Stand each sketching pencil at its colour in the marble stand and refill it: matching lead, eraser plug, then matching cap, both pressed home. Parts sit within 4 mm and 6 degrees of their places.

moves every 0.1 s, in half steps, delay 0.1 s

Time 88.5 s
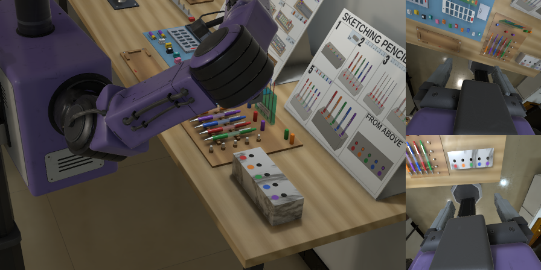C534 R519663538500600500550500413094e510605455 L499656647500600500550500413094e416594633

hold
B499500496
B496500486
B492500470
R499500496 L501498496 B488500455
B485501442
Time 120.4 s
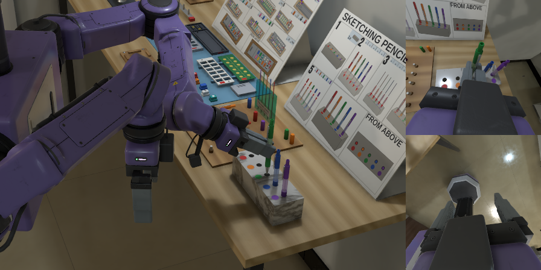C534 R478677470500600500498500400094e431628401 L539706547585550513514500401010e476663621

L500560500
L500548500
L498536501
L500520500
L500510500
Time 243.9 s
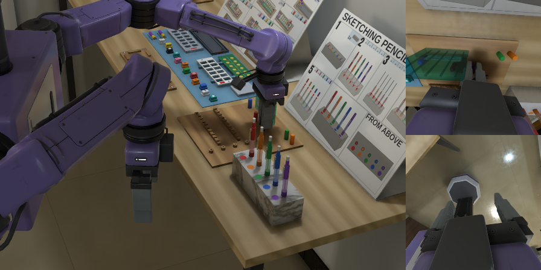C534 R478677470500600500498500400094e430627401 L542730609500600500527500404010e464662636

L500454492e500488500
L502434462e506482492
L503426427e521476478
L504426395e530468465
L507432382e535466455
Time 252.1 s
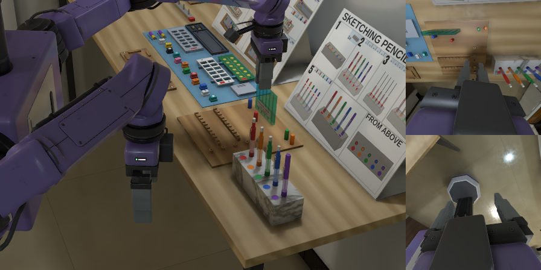C534 R478677470500600500498500400094e430627401 L537695600500600500519500402019e463650635

L483560629e450538545
L483560627502504499500
L482560625502504499500
L484560608502504499500
L490558577
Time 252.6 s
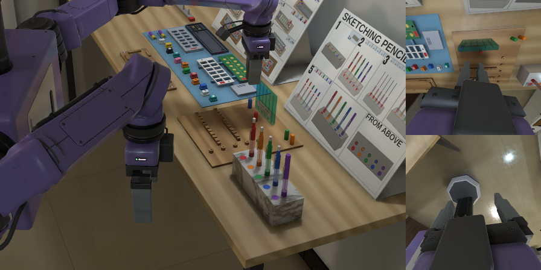C534 R478677470500600500498500400094e430627401 L533708628500600500515500401019e452657645

L495546543500502500500
hold
L499510504
hold
hold
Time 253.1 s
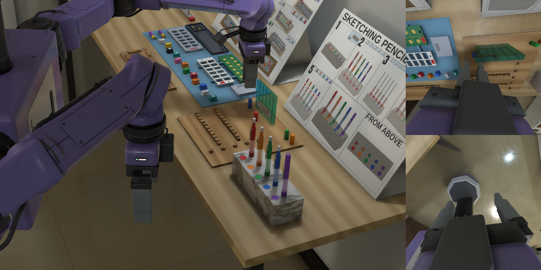C534 R478677470500600500498500400094e430627401 L532716636500600500514500401019e449660647

hold
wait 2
L500518500
L500538500
L500556500
L502560499
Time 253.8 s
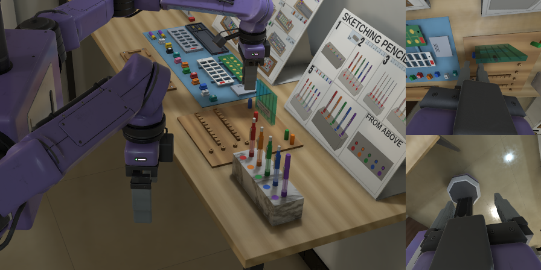C534 R478677470500600500498500400094e430627401 L532718636500600500514500401019e449661647

L500558500e502522501
L500550500
L499534498
L500516500
hold
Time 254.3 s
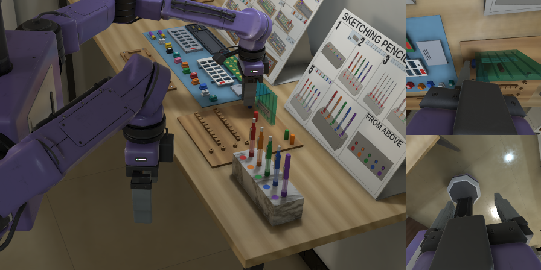C534 R478677470500600500498500400094e430627401 L533730636500600500514500401019e450664646

hold
L499498498500500500481
hold
L500500500
L500500500
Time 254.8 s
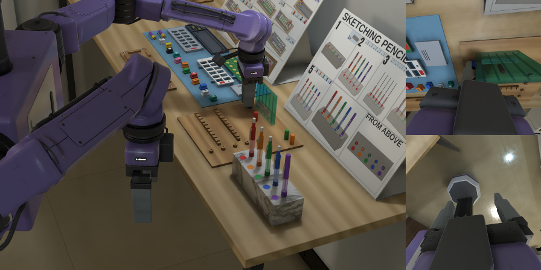C534 R478677470500600500498500400094e430627401 L532730635500600500514500401010e450664646

L500496500
L500478500
L501454496
L501428475
L503414449
L505412420
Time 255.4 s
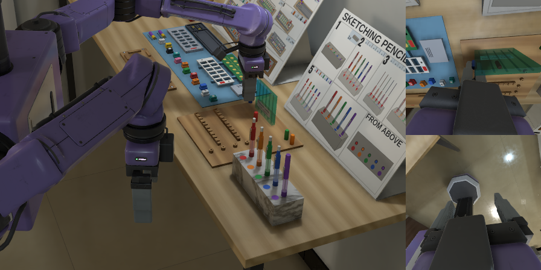C534 R478677470500600500498500400094e430627401 L533724635500600500514500401010e450662647

L508420400e526472481
L508432386500500500500e533478476
L508442379
L510450377
L509458375
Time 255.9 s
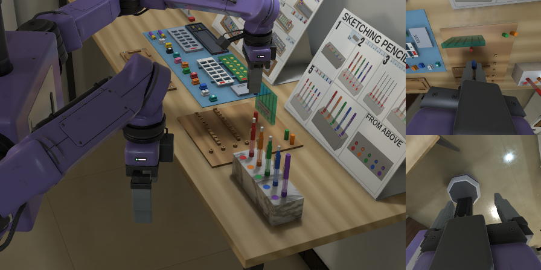C534 R478677470500600500498500400094e430627401 L534708614500600500514500401010e455657643

L510462371500498500500e551474451
L510464371e552476446
L510466369e552476440
L508468371e552474434
L508470369e550470426
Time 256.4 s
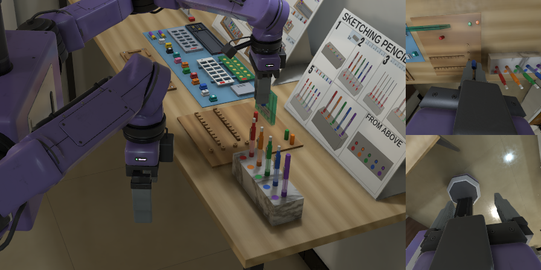C534 R478677470500600500498500400094e430627401 L536699587500600501515501401010e466651632

L510472369e549474420
L510472369e545476415
L510472369e542478410
L508474371e538480405
L508476378e532482404
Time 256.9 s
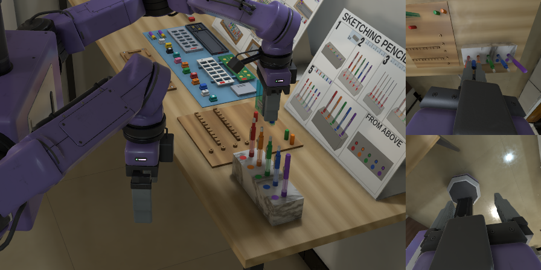C534 R478677470500600500498500400094e430627401 L538693559500600501515501401010e476645615

L507480397500498500500e522486415
L506484422e513490434
L504490455
L503496481498500499500
hold
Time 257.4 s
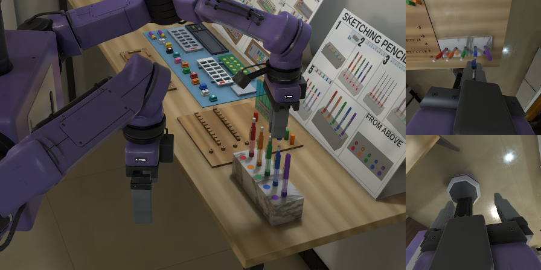C534 R478677470500600500498500400094e430627401 L540689538500600501516501401010e481642597

hold
hold
hold
hold
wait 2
L498512501501500502500
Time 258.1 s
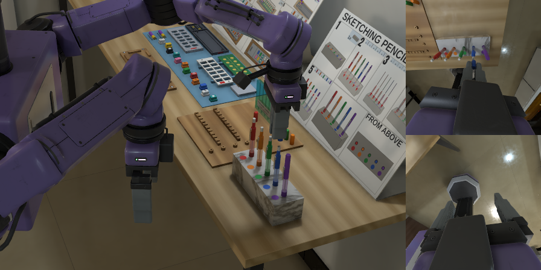C534 R478677470500600500498500400094e430627401 L540689537500600500516500401010e481642597

L499524502499500504500
L499530502
L501528502
L500526500
L500528500
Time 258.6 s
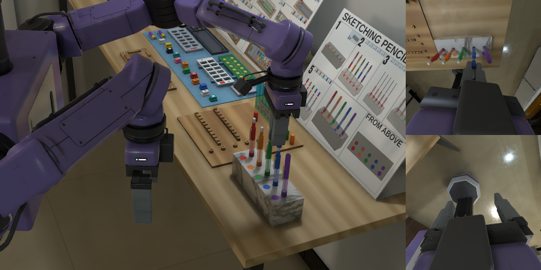C534 R478677470500600500498500400094e430627401 L540693538498600500516500401010e482644598

L500528500
L500526500
L500520500e503516503
L500514500
L498512501
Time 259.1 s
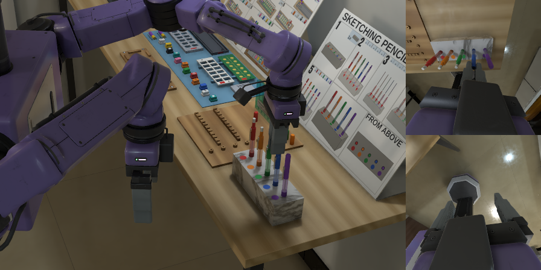C534 R478677470500600500498500400094e430627401 L540698538498600500516500401010e482646598

L500516500
L501518502
L501518502
hold
hold
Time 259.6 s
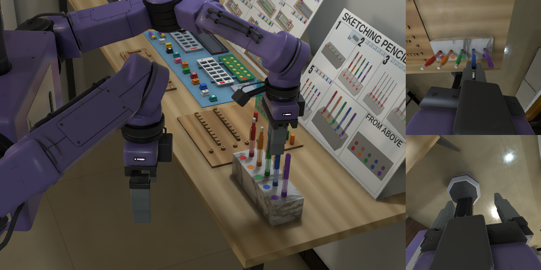C534 R477677470500600500498500400094e430627401 L539699537499600499516500401010e482647599

L502510501
L502502501
L502496499
L500492500
L498490501
hold
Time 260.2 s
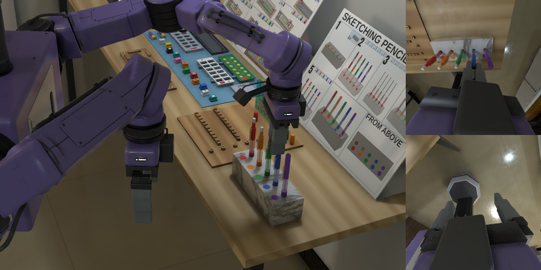C534 R478677470500600500498500400094e430628401 L540698538498600500516500401010e482646598

hold
hold
hold
hold
hold
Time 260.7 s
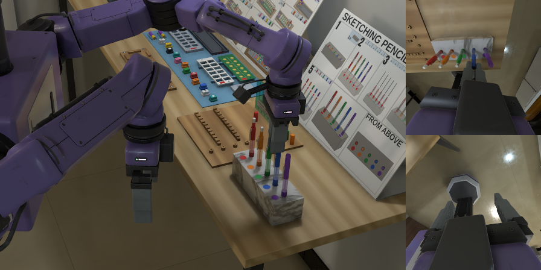C534 R478677470500600500498500400094e430627401 L540697538498600500516500401010e482646598

L499506498
L499510498
L500512500
L500506500
hold
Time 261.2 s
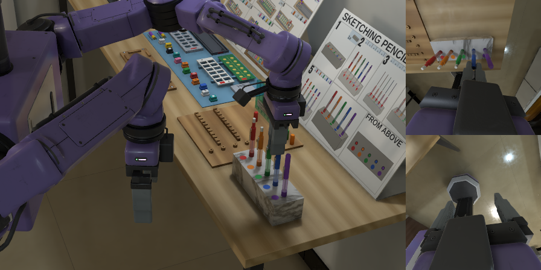C534 R478677470500600500498500400094e430627401 L540699537499600500516500401010e482646598

hold
hold
L500502500501500502510
L498502501501500502509
hold
hold
